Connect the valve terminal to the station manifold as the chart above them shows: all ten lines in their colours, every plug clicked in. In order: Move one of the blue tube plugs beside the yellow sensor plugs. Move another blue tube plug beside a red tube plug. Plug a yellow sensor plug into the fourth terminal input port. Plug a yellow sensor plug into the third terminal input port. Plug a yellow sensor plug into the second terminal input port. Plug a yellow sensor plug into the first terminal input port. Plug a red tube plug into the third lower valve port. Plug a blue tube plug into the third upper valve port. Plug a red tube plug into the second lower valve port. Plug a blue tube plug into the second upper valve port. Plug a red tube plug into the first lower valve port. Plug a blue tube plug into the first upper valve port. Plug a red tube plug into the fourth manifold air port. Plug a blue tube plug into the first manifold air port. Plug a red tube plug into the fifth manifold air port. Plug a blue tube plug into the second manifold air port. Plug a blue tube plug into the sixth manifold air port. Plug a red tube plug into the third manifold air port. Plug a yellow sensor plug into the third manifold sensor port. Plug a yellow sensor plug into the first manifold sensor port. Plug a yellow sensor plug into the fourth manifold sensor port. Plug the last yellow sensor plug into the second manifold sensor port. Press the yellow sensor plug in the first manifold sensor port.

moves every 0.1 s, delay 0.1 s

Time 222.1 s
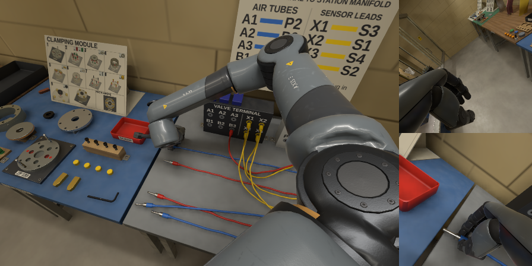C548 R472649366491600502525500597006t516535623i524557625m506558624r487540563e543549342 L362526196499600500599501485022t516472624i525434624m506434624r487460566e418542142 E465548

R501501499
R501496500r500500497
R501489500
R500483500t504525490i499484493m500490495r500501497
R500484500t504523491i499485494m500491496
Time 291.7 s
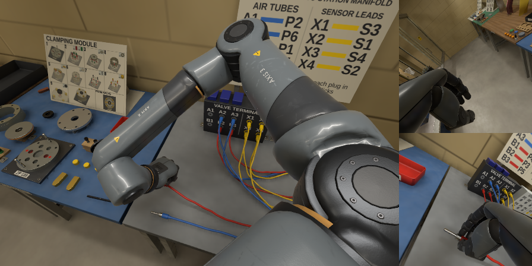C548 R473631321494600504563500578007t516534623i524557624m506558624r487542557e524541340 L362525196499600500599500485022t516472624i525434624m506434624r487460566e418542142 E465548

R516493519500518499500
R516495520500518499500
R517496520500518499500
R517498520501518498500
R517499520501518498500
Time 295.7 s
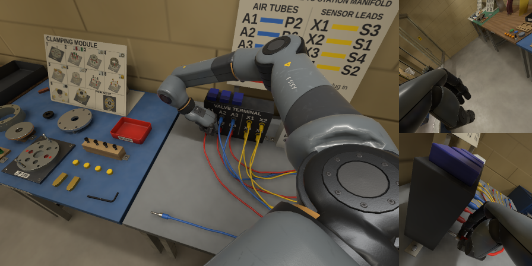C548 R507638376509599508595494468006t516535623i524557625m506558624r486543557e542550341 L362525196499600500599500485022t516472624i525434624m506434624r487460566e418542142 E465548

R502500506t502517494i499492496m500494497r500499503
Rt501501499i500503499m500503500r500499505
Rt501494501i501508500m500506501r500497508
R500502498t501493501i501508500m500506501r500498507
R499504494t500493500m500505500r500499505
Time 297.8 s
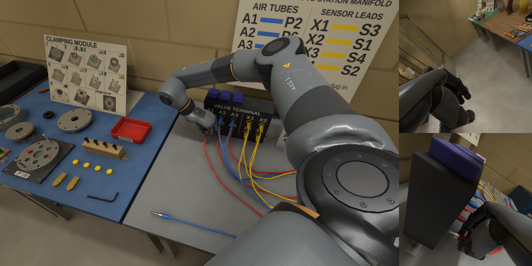C548 R507639376509599508595494468007t517534624i525559625m506557624r487540564e542550341 L362525196499600500599500485022t516472624i525434624m506434624r487460566e418542142 E465548

Rm500493497r500500497
Rt502518494i499490497
Rr500500497
Rm500492496r500500497
Rt502519493i499489496
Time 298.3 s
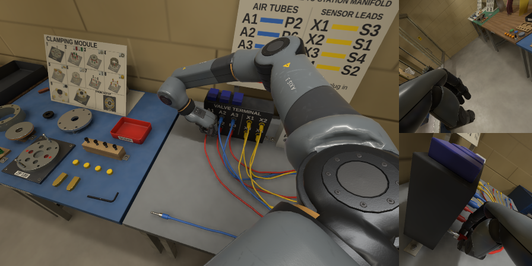C548 R507639376509599508595494468007t517534624i525559625m506558625r487540560e542550341 L362525196499600500599500485022t516472624i525434624m506434624r487460566e418542142 E465548

R501500502m500491496r500501497
R502500505t502520493
R503500508t503521493i499488496
R503500511t503523491i499487495m500490495r500501499
R504501513r500502499
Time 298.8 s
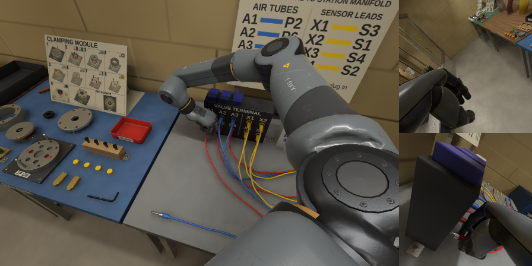C548 R508639378509599508595494468007t516535624i525559625m506558625r487542557e542550342 L362525196499600500599500485022t516472624i525434624m506434624r487460566e418542142 E465548

R504501514m500489495
R504501514
R504501514
R504501511
hold
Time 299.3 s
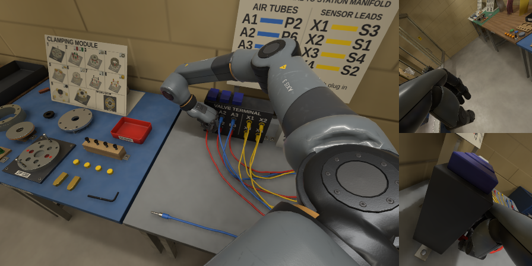C548 R508639382509599507595494468006t515535623i525559625m506558625r486543556e541551342 L362526196499600500599500485022t516472624i525434624m506434624r487460566e418542142 E465548

R502501505
R501501502
R501501499
R500501497
R500501497
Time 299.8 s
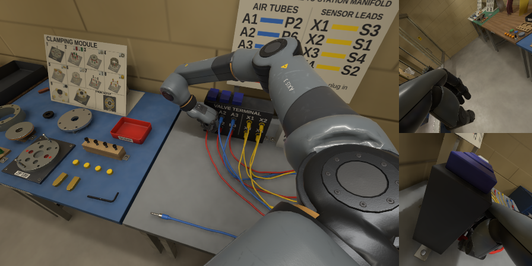C548 R508639380509599508595494468006t516535623i525559625m506557624r486543556e541551341 L362525196499600499599500485022t516472624i525434624m506434624r487460566e418542142 E465548

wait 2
Rt503521493i499489496m500491496r500499501
Rt502510497i500496498m500498498r500498504
Rt501498499i500505499m500506499r500498507
Rt501493500i501507500m500509500r500500507
Rt500493500i501507500m500509501r500500506
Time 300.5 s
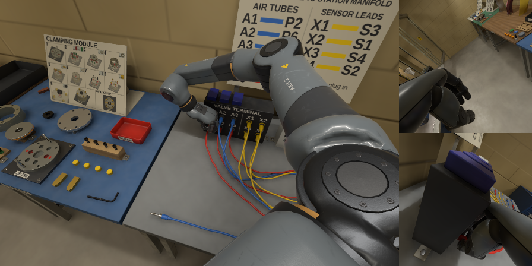C548 R508639380509599508595494468010t517533623i525561624m506560624r487541561e541551341 L362525196499600499599500485022t516472624i525434624m506434624r487460566e418542142 E465548

Rt500493500m500507501r500499504
Rt500498500i500501500m500505501
Rm500504500
R501498498
R501496497
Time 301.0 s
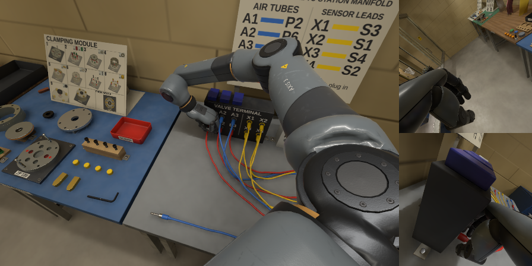C548 R508639380509599508595494468023t517527623i525566625m506567624r487540566e541551341 L362525196500600499599500485022t516472624i525434624m506434624r487460566e418542141 E465548

R499491494
R497485489500499500500m500502501
R495482483500496500500
R493481476500492500500m500502501
R491482470499487500500
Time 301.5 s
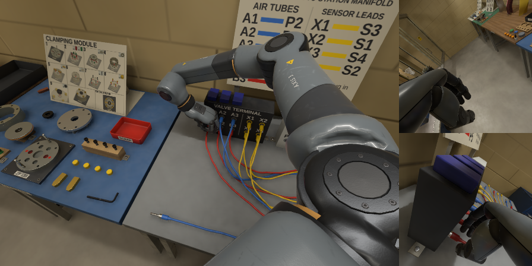C548 R506634375508599509596494473022t517527623i525566625m506567625r487540566e545546341 L362525196499600499599500485022t516472624i525434624m506434624r487460566e418542141 E465548

R490487466499484500500m500502500
R489492466499482500500m500499500
R488496467499482500500
R487497468499482500500m500498500
R486498467499482500500e494493500
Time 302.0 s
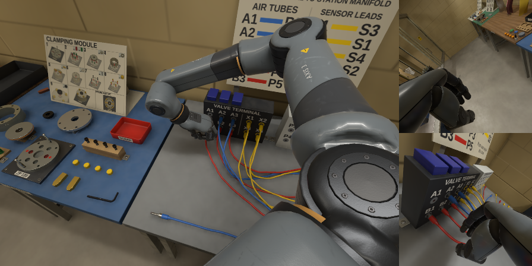C548 R500628358505599510600495504022t517527623i525566625m506567625r487540566e547541341 L362525196499600499599500485022t516472624i525434624m506434624r487460566e418542142 E465548

R486499466499482500500e490493500
R487499467499482500500
R487500467499482500500
R487501467499482501500
R487501467499482501500
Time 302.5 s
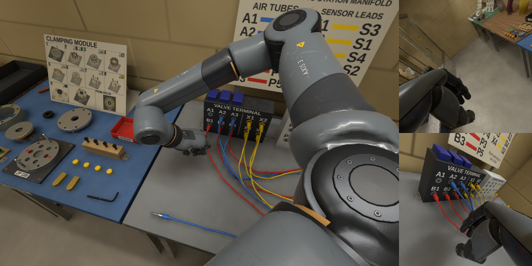C548 R493628340501600510593496537022t517527623i525566625m506567625r487540566e541538341 L362525196499600500599500485022t516472624i525434624m506434624r487460566e418542142 E465548

R486501467499482500500
R486502467499482500500
R486503467499482501500
R487504467499482501500
R487505467499482500500
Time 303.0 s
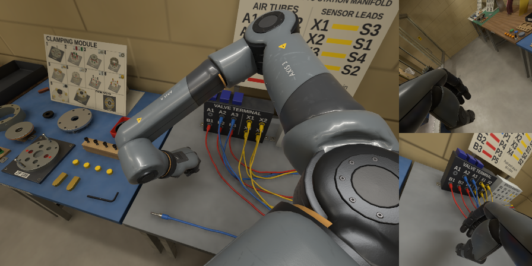C548 R486629322496600508575498566022t517527623i525566625m506567625r487540566e530540341 L362525196499600499599500485022t516472624i525434624m506434624r487460566e418542142 E465548

R487506467499481500500
R486507468499481501500
R487508468499482501500
R487510468499482501500
R488513471499482501500
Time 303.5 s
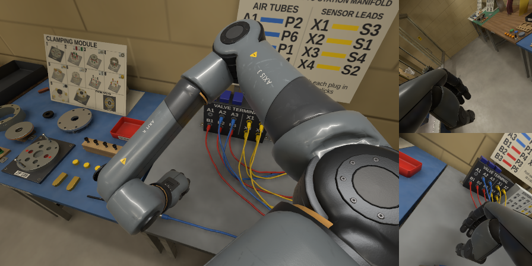C548 R478632304493600505548499588022t517527623i525566625m506567625r487540566e515544338 L362525196499600499599500485022t516472624i525434624m506434624r487460566e418542142 E465548

R489515475499483500500
R492515481500486500500
R495513488500490501500
R498508494499494501500
R500503498
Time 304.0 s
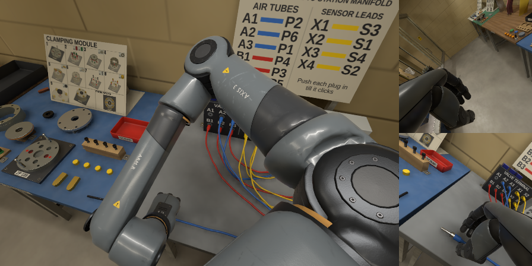C548 R474640294491600502524500597022t517527623i525566625m506567625r487540566e506548334 L362525196499600499599500485022t516472624i525434624m506434624r487460566e418542142 E465548

hold
hold
hold
R500501503500501500500
R500503506500502500500
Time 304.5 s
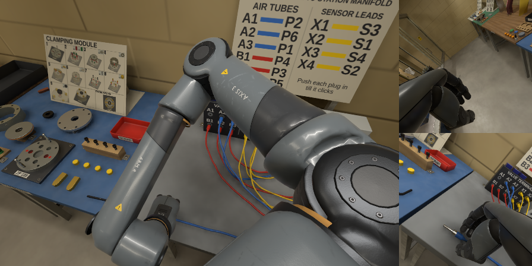C548 R474640294491600501523501597022t517527623i525566625m506567625r487540566e506548334 L362525196499600500599500485022t516472624i525434624m506434624r487460566e418542142 E465548

R501506510500503500500
R501508512500504500500
R500509510500503500500
R500510506501502500500
R500511503
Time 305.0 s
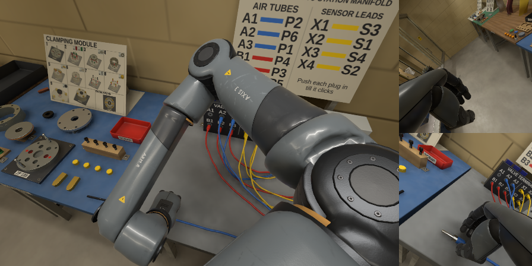C548 R474645298491600502528501596022t517527623i525566625m506567625r487540566e508550335 L362525196499600500599500485022t516472624i525434624m506434624r487460566e418542142 E465548

R500511501
R500508500
R500505500
R500504500
R500504499499500500500
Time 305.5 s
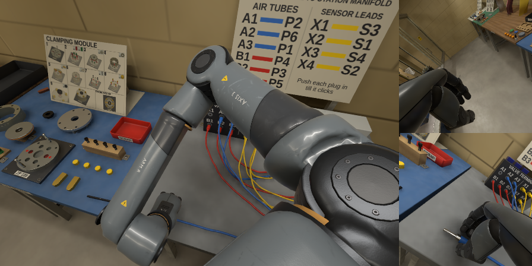C548 R474648299492600503529500596022t517527623i525566625m506566624r487540566e507552335 L362525196499600500599501485022t516472624i525434624m506434624r487460566e418542142 E465548

hold
hold
Rt500504500i500495500m500496501
hold
R500505499
Rt500504500i500495500m500496500
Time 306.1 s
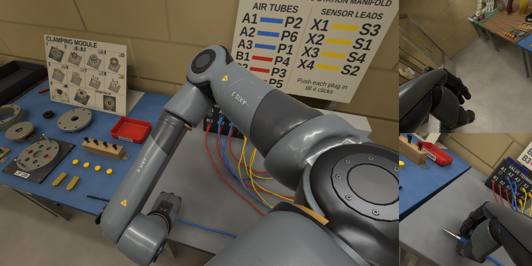C548 R474648299492600503529500596017t517529623i525563625m506565624r487540566e507552335 L362525196499600500599501485022t516472624i525434624m506434624r487460566e418542142 E465548

Rt500504500i500495500m500496500
Ri500495500m500496500
Rt500499500i500500499m500496501
Ri500500499
Rt500505499i500495499m500499500
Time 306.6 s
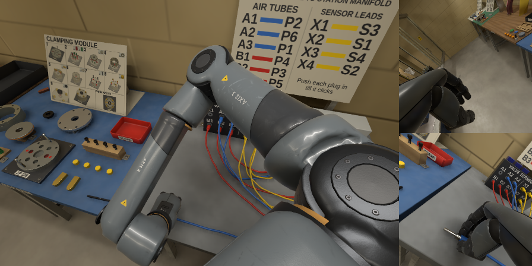C548 R474648299492600503529500596011t517532624i525559625m506560624r487540566e507552335 L362525196499600500599501485022t516472624i525434624m506434624r487460566e418542142 E465548

Rt501518494i499489497m500495498r500500498
Rt503529488i499484494m500490495r500500497
Rt504532486i499483493m500488494
Rr500500497
Rr500500497
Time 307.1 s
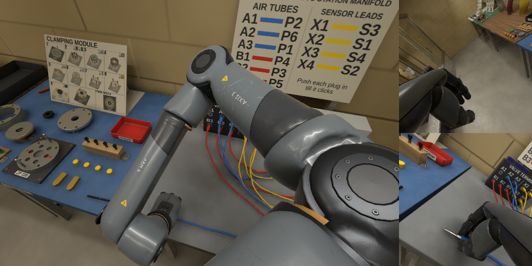C548 R474648299492600502529500596007t516535623i524558625m506559623r487540564e507552335 L362525196499600500599500485022t516472624i525434624m506434624r487460566e418542142 E465548

Rt504529487
R500504499r500500497
hold
hold
Rt505529487i499482493r500501498
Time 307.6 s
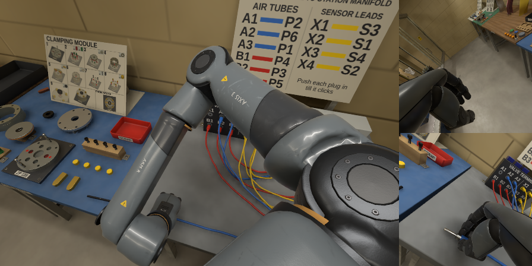C548 R473648299491600503529500596007t516535623i524558625m506559623r487541558e507552335 L362525196499600500599501485022t516472624i525434624m506434624r487460566e418542142 E465548

hold
hold
Rr500501499
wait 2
R500502500
R500498500
R500492500
R500485500
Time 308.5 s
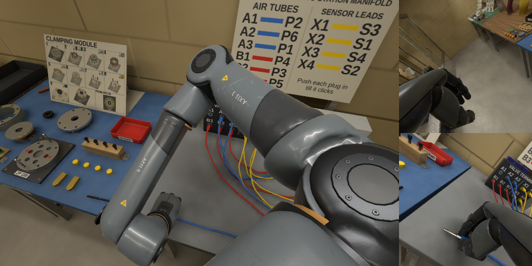C548 R474646298492600502529500596007t516535623i524558625m506559623r487542557e508551335 L362525196499600499599500485022t516472624i525434624m506434624r487460566e418542142 E465548

R501483500
R501487500
R500492500
hold
hold
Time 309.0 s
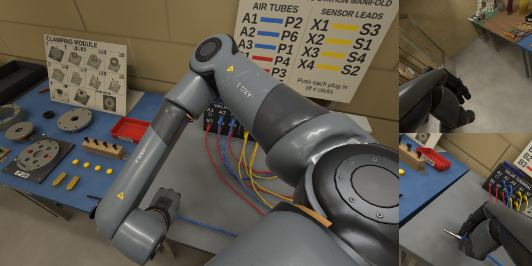C548 R474641299492600502529500596007t516535623i524558625m506559623r487542557e509547336 L362525196499600500599500485022t516472624i525434624m506434624r487460566e418542142 E465548

R500500500
hold
R500497501500501500500
R501493501499504500500i499482491m500489495r500501499
R502486503499509500500
R503479506499513500500
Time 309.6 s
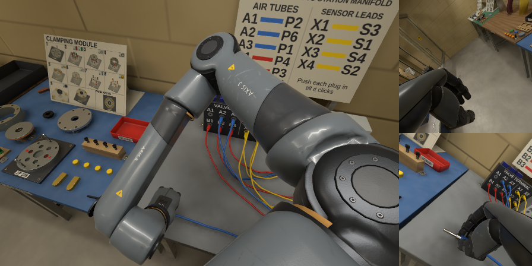C548 R474638299492600502533501594007t516535623i524557625m506559623r486543557e511546336 L362525196499600500599500485022t516472624i525434624m506434624r487460566e418542142 E465548

R505475510499516500500
R508475514499518500500
R510478519500519500500e518478504
R511481522500519500500e518476502
R511484524500519499500
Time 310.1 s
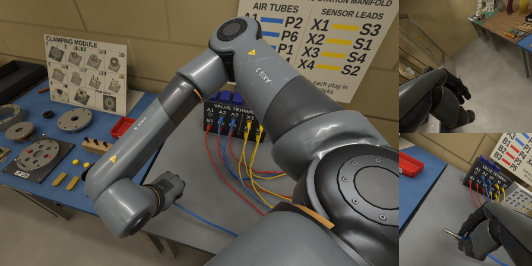C548 R478626306492600504561502579007t516535623i524557624m506560623r486543556e520536338 L362525196499600500599500485022t516472624i525434624m506434624r487460566e418542142 E465548

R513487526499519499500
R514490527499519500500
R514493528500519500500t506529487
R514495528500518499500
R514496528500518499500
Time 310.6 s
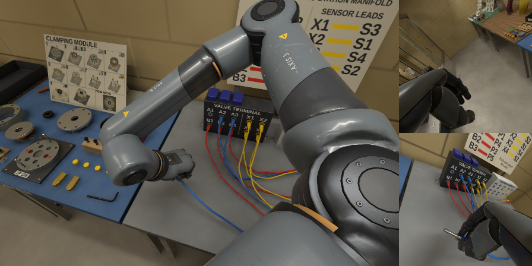C548 R485620321495600505585502553007t516535623i524557624m506560623r486543556e535533340 L362525196499600500599500485022t516472624i525434624m506434624r487460566e418542142 E465548

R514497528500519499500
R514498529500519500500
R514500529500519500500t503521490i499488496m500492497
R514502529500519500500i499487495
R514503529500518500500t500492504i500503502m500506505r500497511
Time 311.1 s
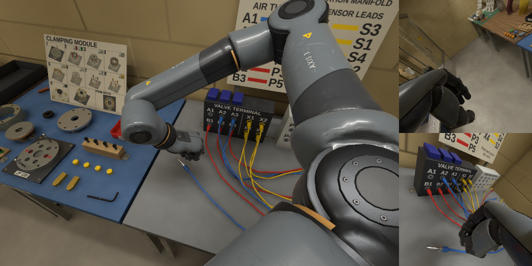C548 R492619336497600506598501520000t517545620i524553623m506551620r486543556e545534340 L362525196499600500599500485022t516472624i525434624m506434624r487460566e418542142 E465548

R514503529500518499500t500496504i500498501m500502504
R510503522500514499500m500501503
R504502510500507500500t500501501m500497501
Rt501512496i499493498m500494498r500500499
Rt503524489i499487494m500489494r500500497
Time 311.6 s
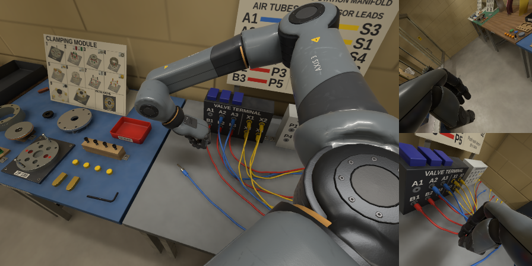C548 R497621346500600506600501497000t517541624i524553625m506553625r487540567e549536339 L362525196499600499599500485022t516472624i525434624m506434624r487460566e418542142 E465548

R499501499500499500500
R498503498500497500500t502510495i500498498m500499497r500500499
R496506495500494500500t501492500i501508500m500511501r500500502
R492508491501490500500t500482501i501513501m500515501
R489510487501487500500i501513501m500514502
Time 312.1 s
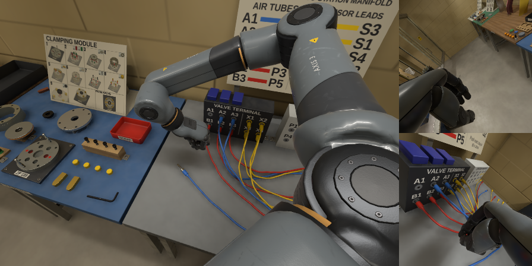C548 R496622345499600506600501503000t517542622i524556624m506556623r487540565e546536340 L362525196499600499599500485022t516472624i525434624m506434624r487460566e418542142 E465548

R487511484501484500500t500488501i501508500m500508501
R486512483501483500500
R486513484500483500500
R487515486500483500500
R489518487501483500500m500499500
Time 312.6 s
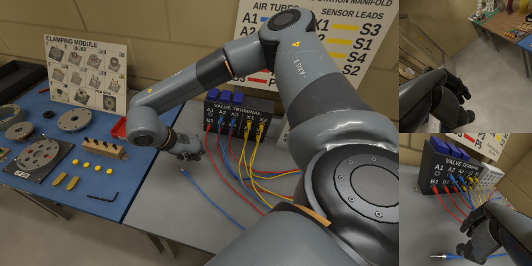C548 R489629337497600506594501533022t517527623i525566625m506567625r487540566e538539341 L362525196499600500599500485022t516472624i525434624m506434624r487460566e418542142 E465548

R491519489501484500500
R493519491501485500500
R496517494501487501500
R498513497500490501500
R499508499500494500500
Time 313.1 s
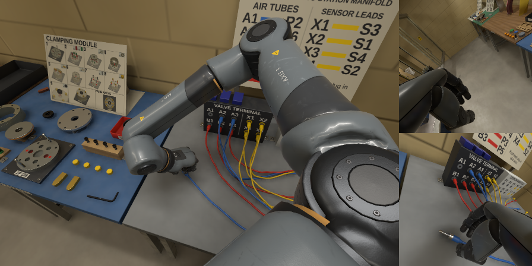C548 R485639332495600507582500557022t517527623i525566625m506566625r487540566e532543341 L362525196499600500599500485022t516472624i525434624m506434624r487460566e418542142 E465548

R500503500
hold
R500500500
hold
R501500501
R502502503
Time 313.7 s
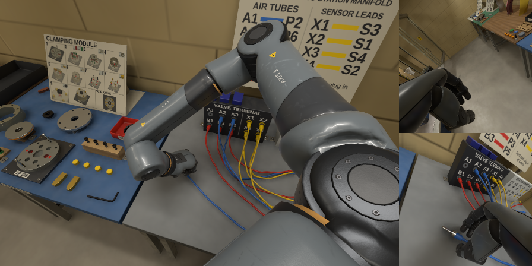C548 R485640332495600507580500560022t517527623i525566625m506566625r487540566e532543341 L362525196499600500599500485022t516472624i525434624m506434624r487460566e418542142 E465548

R503504505
R505506508
R506508509500499500500
R505510507
R503511504
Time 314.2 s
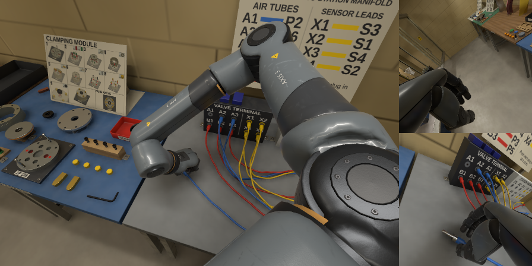C548 R487644336494600507579500561022t517527623i525566625m506566625r487540566e534544341 L362525196499600500599500485022t516472624i525434624m506434624r487460566e418542142 E465548

R501511502
R500510500
R500507500
R500504500
R500503500m500501501
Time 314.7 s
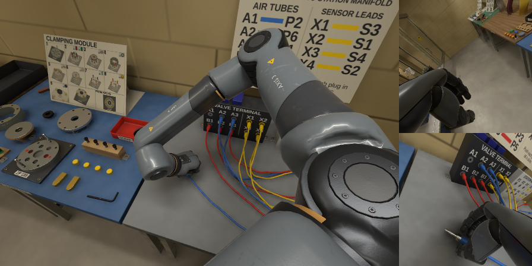C548 R487648336495600507580500561022t517527623i525566625m506565624r487540566e533547342 L362525196499600500599500485022t516472624i525434624m506434624r487460566e418542142 E465548

hold
Rm500502501
hold
R499503499t500503500i500496500m500498501
R499504499t500504500i500495500m500497501
hold
R499505499t500503501i500495500m500497501
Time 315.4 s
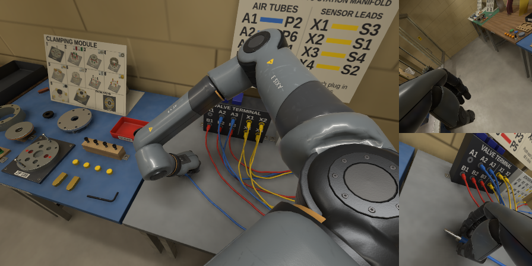C548 R487648337495600507580500561016t517530623i525562625m506564624r487540566e532547342 L362525196499600500599501485022t516472624i525434624m506434624r487460566e418542142 E465548

Rt500503501i500495500m500496501
R498505498t500504500i500495500
Rt501500500i500498500m500496501
Rt500499500i500500499m500496501
hold
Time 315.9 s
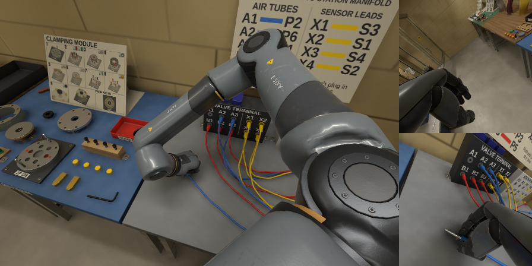C548 R487648336495600507580500561011t517531624i525559625m506560624r487540566e532547342 L362525196499600500599501485022t516472624i525434624m506434624r487460566e418542142 E465548

Rm500496501
Rt501511497i500494499m500497499r500500499
Rt502523492i499488497m500492496r500500497
Rt504533486i499484494m500487493
Rt504531486i499483493r500500497
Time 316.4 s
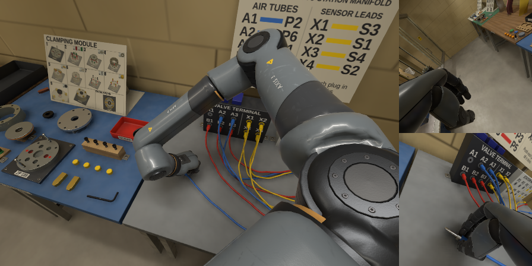C548 R487648336495600507579500561007t516534623i525558625m506559623r487540564e532547342 L362525196499600500599501485022t516472624i525434624m506434624r487460566e418542142 E465548

R500503499m500487494r500500497
R500499499
R500494499t504529487r500500497
R500487500
R500483500i499483493m500486493r500500497
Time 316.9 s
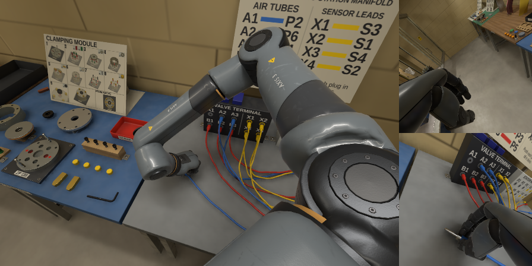C548 R487645336494600507579500561006t516535623i524558625m506559624r487540560e534545341 L362525196499600499599500485022t516472624i525434624m506434624r487460566e418542142 E465548

R501485500
R501490500
Rt505529487r500501499
hold
hold
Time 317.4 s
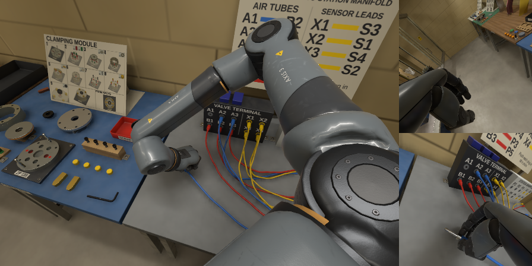C548 R487641336494600507579500561006t516535623i524558625m506559624r487541558e535542341 L362525196499600499599500485022t516472624i525434624m506434624r487460566e418542142 E465548

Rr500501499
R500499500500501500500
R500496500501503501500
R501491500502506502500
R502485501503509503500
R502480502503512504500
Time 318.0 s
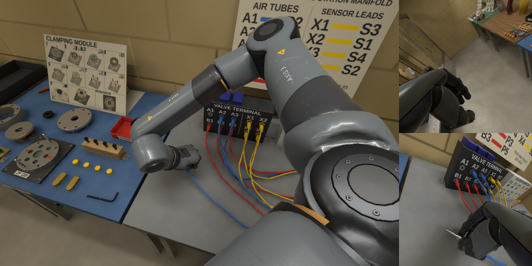C548 R487637336493599510584501554006t516535623i524558625m506559624r487542557e537541341 L362525196499600499599500485022t516472624i525434624m506434624r487460566e418542142 E465548

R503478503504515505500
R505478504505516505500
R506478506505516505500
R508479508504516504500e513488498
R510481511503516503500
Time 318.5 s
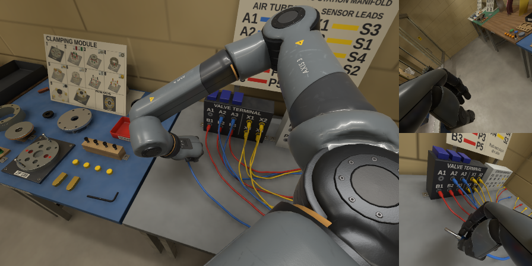C548 R490625339488597521596506528000t517544620i524553623m506552621r487542557e543536340 L362525196499600499599500485022t516472624i525434624m506434624r487460566e418542142 E465548

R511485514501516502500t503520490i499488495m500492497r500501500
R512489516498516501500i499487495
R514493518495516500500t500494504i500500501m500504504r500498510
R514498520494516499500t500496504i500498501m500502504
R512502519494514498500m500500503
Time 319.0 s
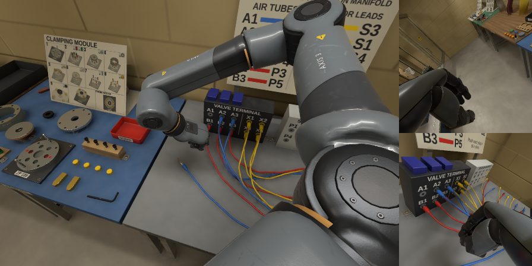C548 R497620348494598520600507498000t517542623i524554625m506553624r487540564e551535339 L362525196499600500599500485022t516472624i525434624m506434624r487460566e418542142 E465548

R506502511496508499500t501504499i500496499m500499500
Rt502513495i499492497m500494497r500500497
R500500500t501505498i500496499m500498499r500500497
R500500499t501503499i500497499
R498502498500498500500t501499500i500500499m500502500
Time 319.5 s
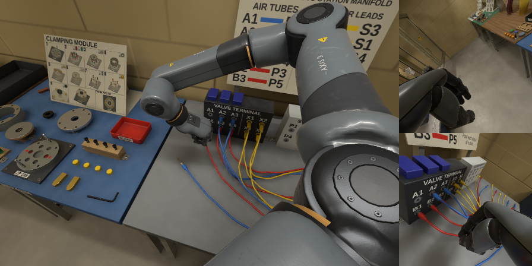C548 R499621351496599516599506490000t516542623i524553625m506551624r487540564e552535339 L362525196499600500599500485022t516472624i525434624m506434624r487460566e418542142 E465548

R496504497499495499500t500492501i501509501m500509501r500500502
R492508494499491499500t500487501i501512501m500514501r500500503
R488510491499487499500t500487500i501512500m500513500
R485511488499484498500
R484512486499483498500t500496500m500503500
